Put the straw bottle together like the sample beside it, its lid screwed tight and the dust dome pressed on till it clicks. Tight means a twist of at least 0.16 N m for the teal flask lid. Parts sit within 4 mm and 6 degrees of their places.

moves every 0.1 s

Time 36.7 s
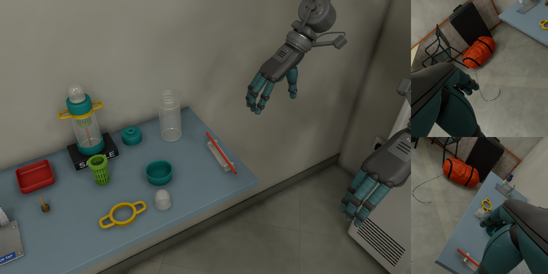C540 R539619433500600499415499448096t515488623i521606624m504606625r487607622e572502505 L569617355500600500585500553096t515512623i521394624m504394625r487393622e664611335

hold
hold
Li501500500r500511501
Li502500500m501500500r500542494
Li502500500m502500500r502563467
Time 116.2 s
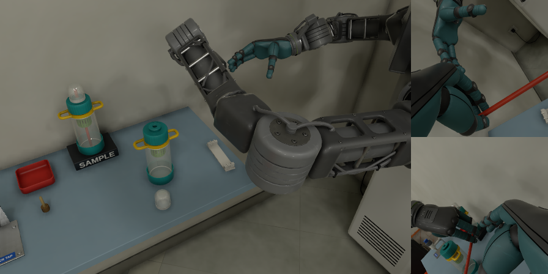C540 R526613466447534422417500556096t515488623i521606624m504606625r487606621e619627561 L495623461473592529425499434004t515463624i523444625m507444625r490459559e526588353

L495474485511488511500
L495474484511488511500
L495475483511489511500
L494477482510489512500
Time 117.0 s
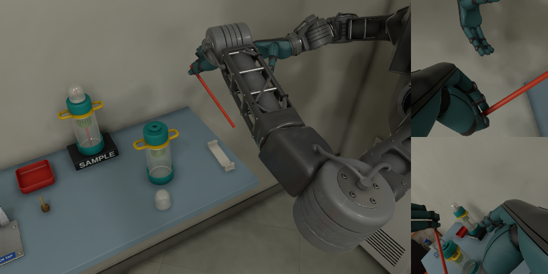C540 R526613466447534422417500556096t515488623i521606624m504606625r487606621e619627561 L489601446433564536452500412004t515463624i523444625m507444625r490459559e541587327

L492481481507488514500
L492483481506488515500
L491484480506488515500
L491485480505488515500
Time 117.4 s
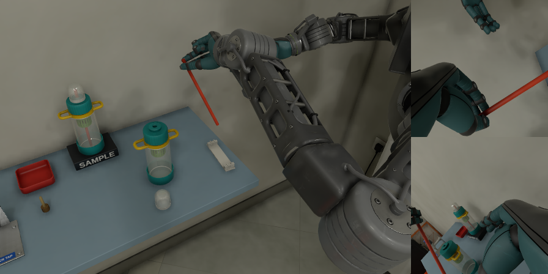C540 R526613466447534422417500556096t515488623i521606624m504606625r487606621e619627561 L484591436413542527471500404004t515463624i523444625m507444625r490459559e549588319

L490486480504488515500
L490488480503488516500
L490490480503488516500
L490492480502489516500
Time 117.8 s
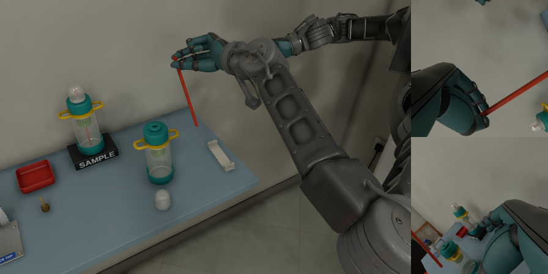C540 R526613466447534422417500556096t515488623i521606624m504606625r487606621e619627561 L480586427403520512488500401004t515463624i523444625m507444625r490459559e554591315

L490494480501489516500
L491496483501489515500
L493498486501491512500
L496499492500495507500
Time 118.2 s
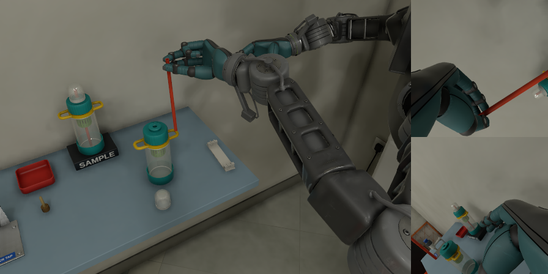C540 R526613466447534422417500556096t515488623i521606624m504606625r487606621e619627561 L477584420400501499501500400004t515463624i523444625m507444625r490459559e557593312

hold
L499500500500499501500
L500500500
hold
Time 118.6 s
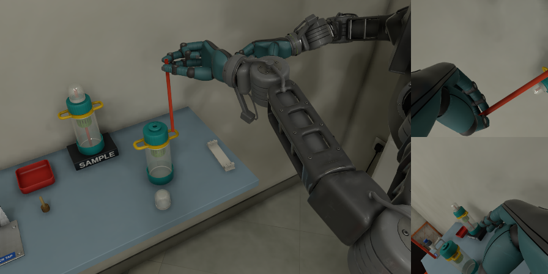C540 R526613466447534422417500556096t515488623i521606624m504606625r487606621e619627561 L477584419400500497503500400004t515463624i523444625m507444625r490459559e557593312

L499499501
L492500505
L484500509499500500500
L479500513
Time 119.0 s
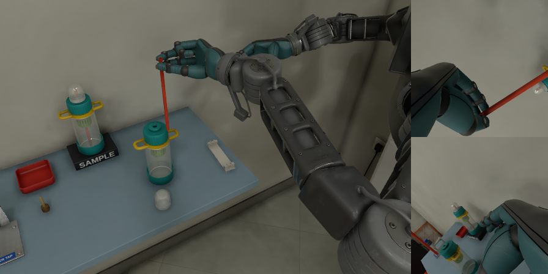C540 R526613466447534422417500556096t515488623i521606624m504606625r487606621e619627561 L473584421400500497503499400004t515463624i523444625m507444625r490459559e554593314

L478500514e483494515
L481500512
L485500509499500500500
L491501505
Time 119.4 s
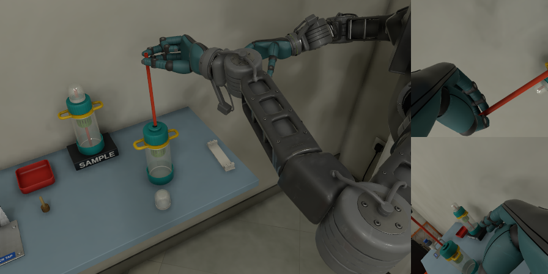C540 R526613466447534422417500556096t515488623i521606624m504606625r487606621e619627561 L465583426400500497503498400004t515463624i523444625m507444625r490459559e548591320

hold
hold
hold
L501502500
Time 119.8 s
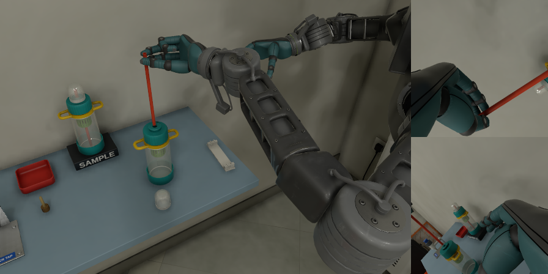C540 R526613466447534422417500556096t515488623i521606624m504606625r487606621e619627561 L464583427400500497503498400004t515463624i523444625m507444625r490459559e547591320

L501504501501500500500
L501505501
L500504500
L500503500
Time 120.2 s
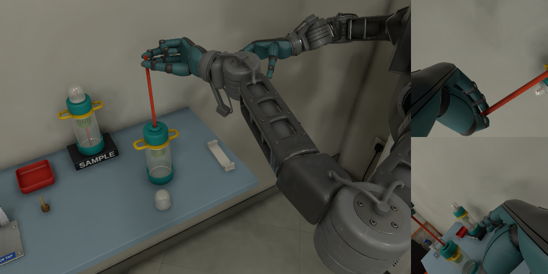C540 R526613466447534422417500556096t515488623i521606624m504606625r487606621e619627561 L465585427400500497503499400004t515463624i523444625m507444625r490459559e547592320

L500503500
hold
hold
hold
L500508500
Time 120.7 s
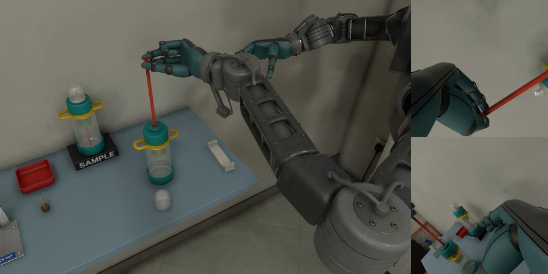C540 R526613466447534422417500556096t515488623i521606624m504606625r487606621e619627561 L465586427400500497503499400004t515463624i523444625m507444625r490459559e547592320

L500517500
L500525500
L500530500
L500537499
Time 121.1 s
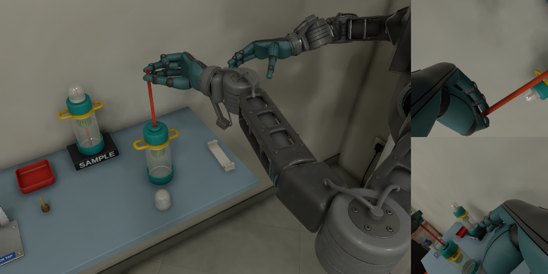C540 R526613466447534422417500556096t515488623i521606624m504606625r487606621e619627561 L465596427400500497503499400004t515463624i523444625m507444625r490459559e548595320

L501542499
L501543500
L501542500
L500537500
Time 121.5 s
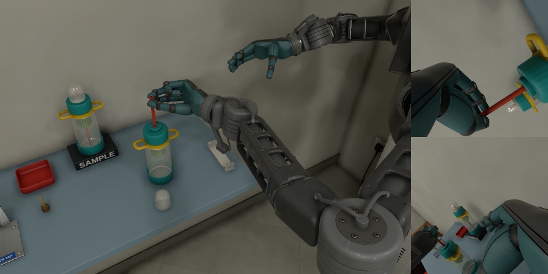C540 R526613466447534422417500556096t515488623i521606624m504606625r487606621e619627561 L465614427400500497503499400004t515463624i524444625m507444625r490459559e548600320

L500531500
L500524500e498505502
L500518500e498502502
L500509500
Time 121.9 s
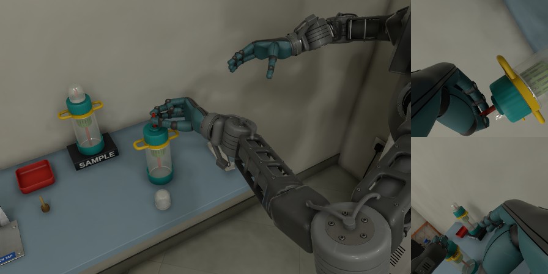C540 R526613466447534422417500556096t515488623i521606624m504606625r487606621e619627561 L465625427400500497503499400004t515463624i524443625m507444625r490459559e547603321

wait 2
L500500500
Lt500495499i500502500
Lt500498500i500501500m500501500
Lt500501500i500499500m500499500
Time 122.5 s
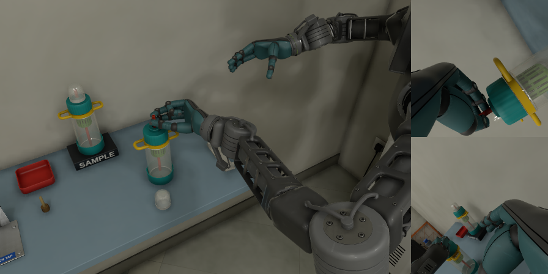C540 R526613466447534422417500556096t515488623i521606624m504606625r487606621e619627561 L465626427400500497503499400005t515463625i524443626m507444626r490459559e547603321

Lt500503500i500497500m500497500
Lt500504500i500495500m500495500
Lt500504500m500496500
Li500498500r500501503
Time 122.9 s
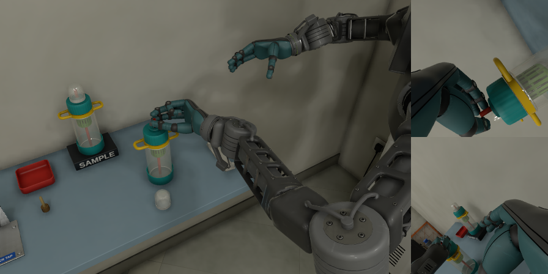C540 R526613466447534422417500556096t515488623i521606624m504606625r487606621e619627561 L465626427400500497503499400013t515467625i524439626m507439626r490459559e547603321

Lr500501505
L500498500t500504500i500496500m499496500r500501505
L500487500t500516500i500484500m499484500
L500475500500499499500t500521500i500483500m500482500r500500502
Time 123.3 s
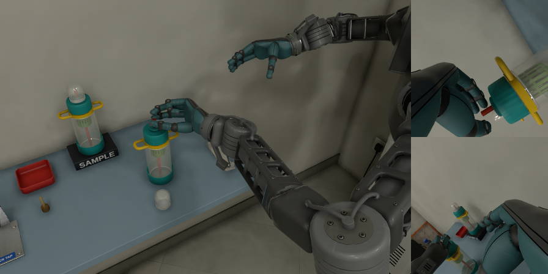C540 R526613466447534422417500556096t515488623i521606624m504606625r487606621e619627561 L465625427400500497503499400020t515470625i524436626m506436626r490460564e547603321

L499476500500495494500i500484499m500484499
L499484499501491489500
L500489499501488486500i500496500m500496500
L500490498502487485500
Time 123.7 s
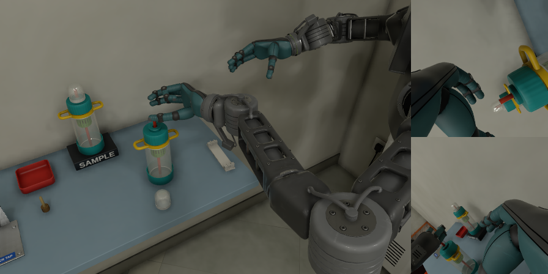C540 R526613466447534422417500556096t515488623i521606624m504606625r487606621e619627561 L465616426402514486514499401058t515490625i524417625m506417625r490460566e544599323

L500490497502487485500
L500490495503487485500
L501490494504487486500
L500490493504487486500e493487509
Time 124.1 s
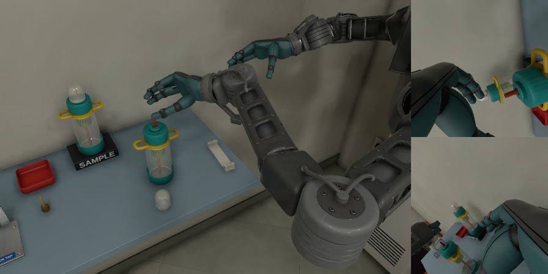C540 R526613466447534422417500556096t515488623i521606624m504606625r487606621e619627561 L465612423411535470532499405059t515490625i524417626m506416625r490460566e540595328

L500491492505488486500
L499491491506487486500
L499493491507487487500
L500494491507487487500
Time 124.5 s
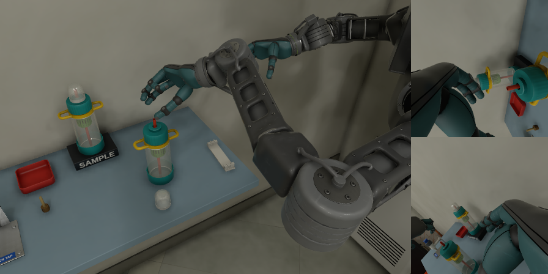C540 R526613466447534422417500556096t515488623i521606624m504606625r487606621e619627561 L466610419427555459549499413059t515490625i524417626m506416625r490460566e538591331

L500496490507487487500
L499497489508487488500
L499499488509487489500
L499501488510488489500
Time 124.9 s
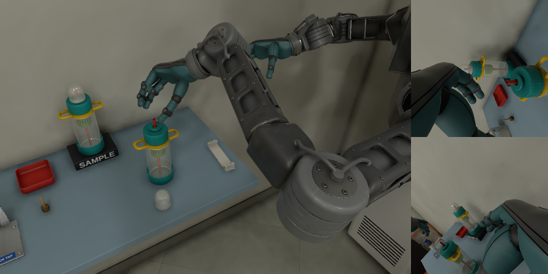C540 R526613466447534422417500556096t515488623i521606624m504606625r487606621e619627561 L466609415447572455564499423059t515490625i524417626m506416625r490460566e537590333

L499504488510488489500
L500507488510487489500
L500511488511487490500
L500514488511487491500
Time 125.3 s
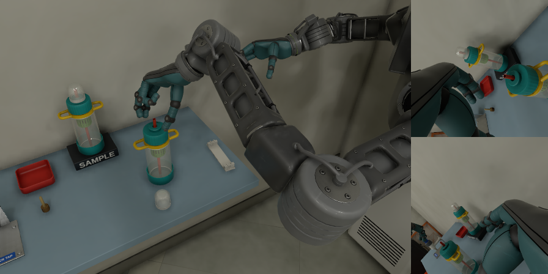C540 R526613466447534422417500556096t515488623i521606624m504606625r487606621e619627561 L467613410468586460577499436059t515490625i524417626m506416625r490460566e537590332

L500518487511487491500
L500521488512487492500
L500527488513487492500
L500532489513488493500
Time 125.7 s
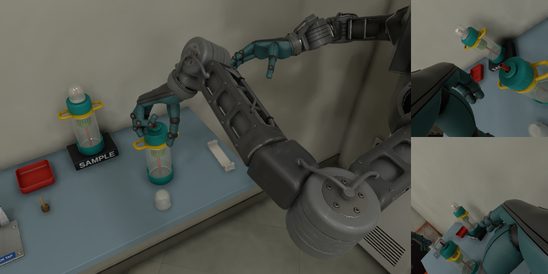C540 R526613466447534422417500556096t515488623i521606624m504606625r487606621e619627561 L468622405485595472587499451059t515490625i524417626m506416625r490460566e540594328

L500539489513488494500
L501545490513488494500
L501549491513488495500e511508488
L501550493512489496500
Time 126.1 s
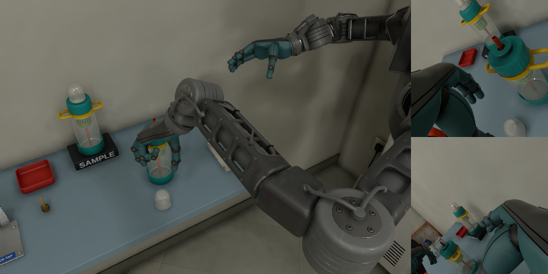C540 R526613466447534422417500556096t515488623i521606624m504606625r487606621e619627561 L468641401497599490595499467059t515490625i524417626m506416625r490460566e545598322

L500541496509492498500
L500531497506495498500
L500516499
L500506500501499500500
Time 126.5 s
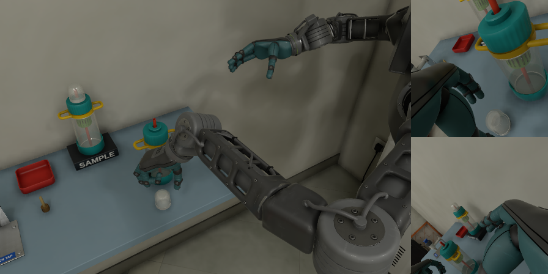C540 R526613466447534422417500556096t515488623i521606624m504606625r487606621e619627561 L468655401501600500597499475059t515490625i524417626m506416625r490460566e547601321

L500500500
hold
hold
hold
L497508501
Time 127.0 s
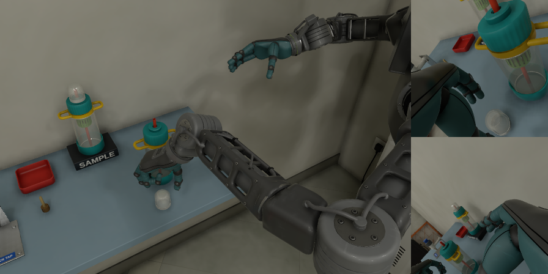C540 R526613466447534422417500556096t515488623i521606624m504606625r487606621e619627561 L468655401500600500597499476059t515490625i524417626m506416625r490460566e547601320

L494518502t500495500i500505500m500505500
L495526502
L497529501t500495500i500505500m500505500
L499526500t500496500i500505500m500505500
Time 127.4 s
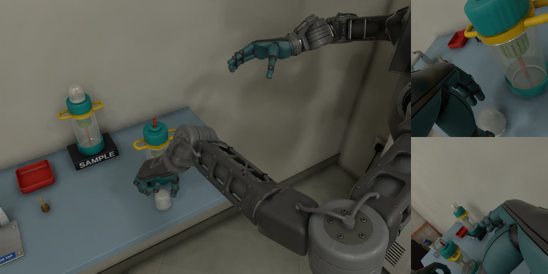C540 R526613466447534422417500556096t515488623i521606624m504606625r487606621e619627561 L466665401501600500597499476049t515485625i524421626m506421625r490460566e545603322

L499520500t500496500i500506500m500505500
L500511500t500496500i500506500m500505500
Lt500496500i500506500m500505500
Lt500495500i500506500m500505500
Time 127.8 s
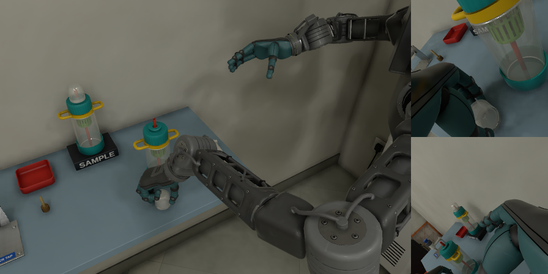C540 R526613466447534422417500556096t515488623i521606624m504606625r487606621e619627561 L466670401501600500597499476039t515481625i524428626m506427625r490460566e545605323

Lt500495500i500506500m500505500
Lt500499500i500501500m500505500
Lm500505500
Lt500494499i499505499m500502499
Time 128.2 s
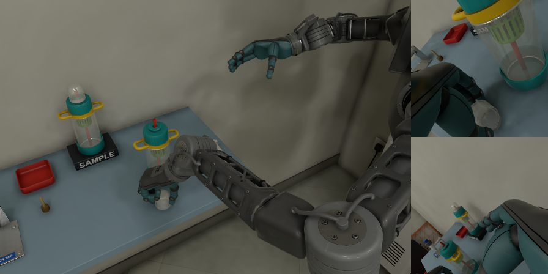C540 R526613466447534422417500556096t515488623i521606624m504606625r487606621e619627561 L466670401500600500597499476034t515481625i524430626m506433626r490460566e545605323

Lt501485497i499509498m500504498r500500498
Lt501480495i499510497m500506497r500500497
Lr500500497
L500499500t502482496i499510498r500500497
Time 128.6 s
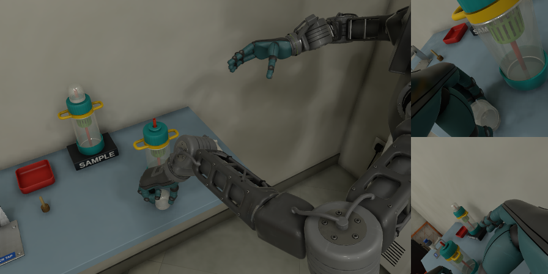C540 R526613466447534422417500556096t515488623i521606624m504606625r487606621e619627561 L466670401500600500597499476031t514478624i524432626m507433625r490460563e545605323

L500490500m499507498r500500497
L500479501r500500497
L499466501500501500500
L499457501500502500500i498511497r500499497e502487496
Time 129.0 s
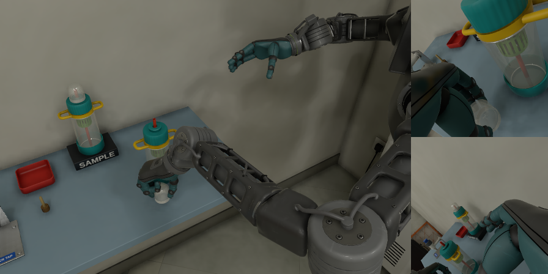C540 R526613466447534422417500556096t515488623i521606624m504606625r487606621e619627561 L466662401500600500597500475031t515478624i525432626m506433625r490460559e546603322

L499451502500503500500e500487499
L499449504500503500500e498488501
L499450506500503500500r500499499e496488503
L498449508500503500500
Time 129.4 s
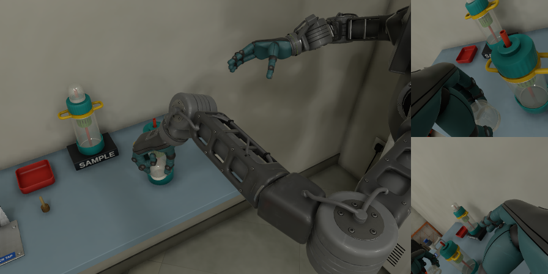C540 R526613466447534422417500556096t515488623i521606624m504606625r487606621e619627561 L466641403500600500596500471031t515478624i524432626m506433625r490459557e545598322

L498450511500504500500
L498451515500505500500r499499499
L497454521500506500500
L496459528500507500500
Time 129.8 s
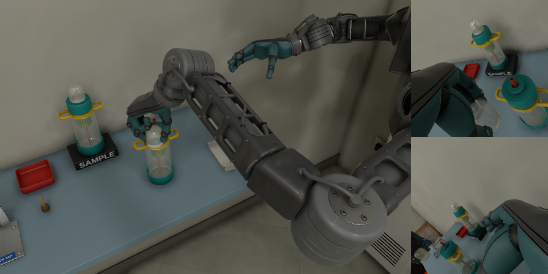C540 R526613466447534422417500556096t515488623i521606624m504606625r487606621e619627561 L465620409500600500593500465031t515478624i524432626m506433625r490457556e540593328

L495471535500508500500
L495482538500509500500
L496493532500508500500e487494522
L497499523500505500500
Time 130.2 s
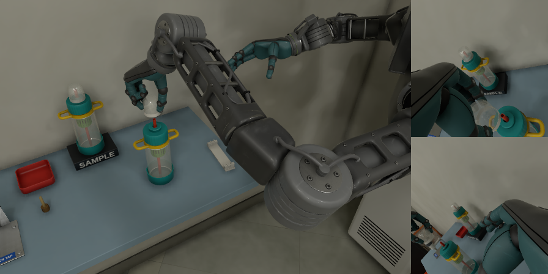C540 R526613466447534422417500556096t515488623i521606624m504606625r487606621e619627561 L463611424500600500588500453031t515478624i524432626m506433625r489457556e533590339

L498502511500502500500
L500502504500501500500
hold
hold
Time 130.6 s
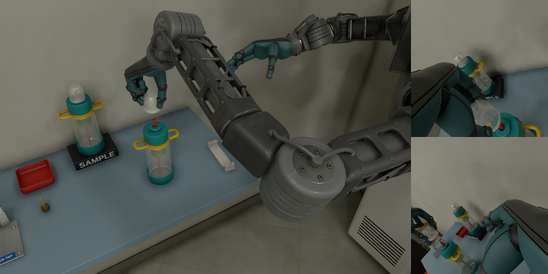C540 R526613466447534422417500556096t515488623i521606624m504606625r487606621e619627561 L463611427501600500587499451031t515478624i524432626m506433625r489457556e531590341

L500510500t503481496i498512497m500508497
L500520500t503478494i498513496m500509496
L501527499t503477494i498514496
L501526499500501500500
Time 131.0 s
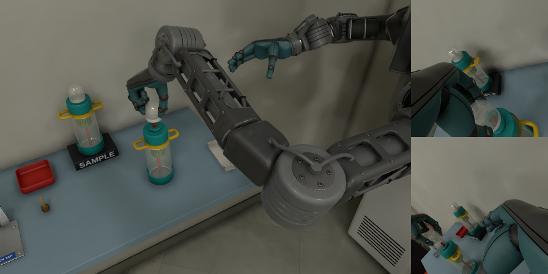C540 R526613466447534422417500556096t515488623i521606624m504606625r487606621e619627561 L463620427501600500587499451030t515478624i524432626m506434625r489457556e532593340

L500521500
L500515501
L500510500
L500508499
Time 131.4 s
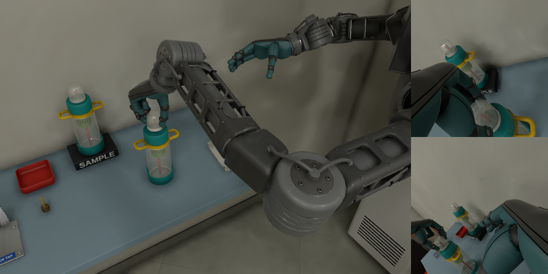C540 R526613466447534422417500556096t515488623i521606624m504606625r487606621e619627561 L463626427500600500587500451031t515478625i524432626m506434625r489457556e533595339

L500507499
L500507500
L500509500t502475493m500509497
L501511500t503472492i498516495m500511496
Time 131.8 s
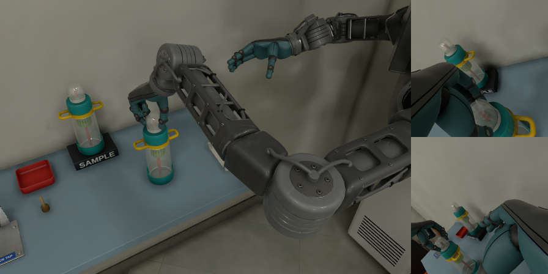C540 R526613466447534422417500556096t515488623i521606624m504606625r487606621e619627561 L462627427500600500587500451031t515478624i524432626m506434625r489457556e533596338

L502513499t503469491i498517495m500512496
L502515499t504468490i497518495
L502515499t503468489i497517495m499512495
hold
hold
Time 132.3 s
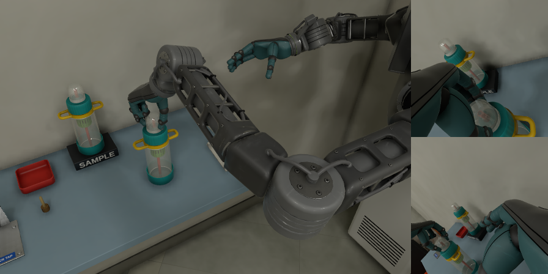C540 R526613466447534422417500556096t515488623i521606624m504606625r487606621e619627561 L462627427499600501587501451030t514479624i523433625m505434624r489457556e533596338

hold
L503511499
L503507499
L502505499
L502504499t503475494i499513497m500509497
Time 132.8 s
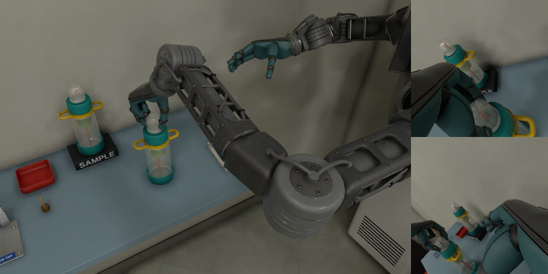C540 R526613466447534422417500556096t515488623i521606624m504606625r487606621e619627561 L462627427500600500587500451030t514479624i523433625m505434624r489457556e533596338

L502503499t501491499i500504499m500503499
Lt500501500i500499500m500499500
Lt500503500i499497500m500497500
Lt500505500i499495500m500496500
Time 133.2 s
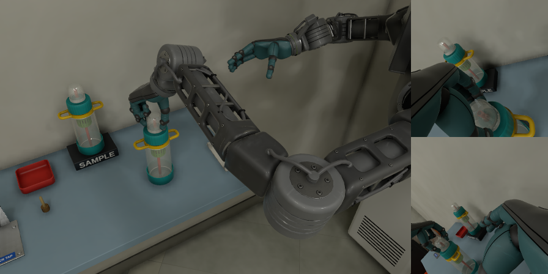C540 R526613466447534422417500556096t515488623i521606624m504606625r487606621e619627561 L463627427500600500587500451035t514481624i524430626m505432624r489457556e533596338

Li500493500m500493501r500502504
Lt501501500i500495500r501503506
Lt501499500i500498500r501502508
L500498500t501503500i500495500m501493500
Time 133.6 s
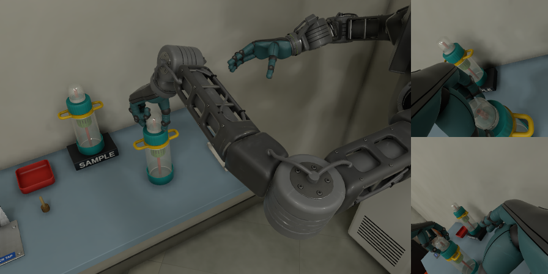C540 R526613466447534422417500556096t515488623i521606624m504606625r487606621e619627561 L463628427500600500587499451044t515483624i523424626m505425625r490460562e533596338

Re500501500 L500489500t500507500i500492500m501490500r500500504e499493501
L501478500t500507500
L508468500
L519464501
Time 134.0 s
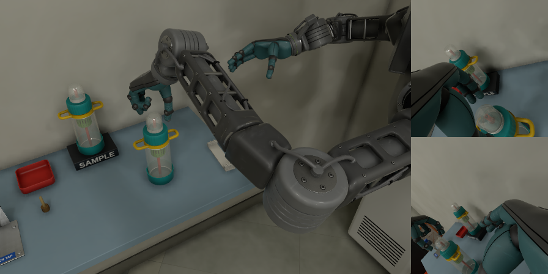C540 R526613466447534422417500556096t515488623i521606624m504606625r487606621e619627561 L465618427500600500587500451059t515490624i523416626m506416625r490460566e533593339

L530468501
L535475501
L531483500
L522488500
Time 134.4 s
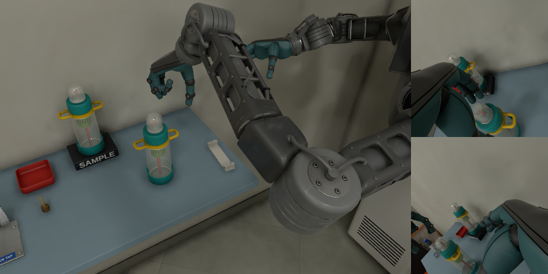C540 R526613466447534422417500556096t515488623i521606624m504606625r487606621e619627561 L479608427500600500587500451060t515491624i523416626m506416625r490460566e535590336

L511494500
hold
hold
L500500500
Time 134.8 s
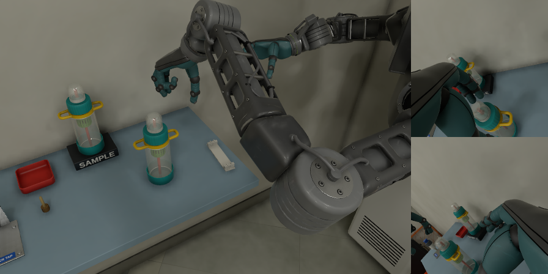C540 R526613466447534422417500556096t515488623i521606624m504606625r487606621e619627561 L480607427500600500587500451060t515491624i523416626m506416625r490460566e535590335

hold
hold
hold
hold
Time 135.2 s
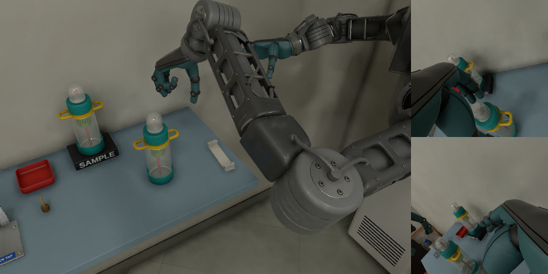C540 R526613466447534422417500556096t515488623i521606624m504606625r487606621e619627561 L480607427500600500587500451060t515491624i523416626m506416625r490460566e535590335

done
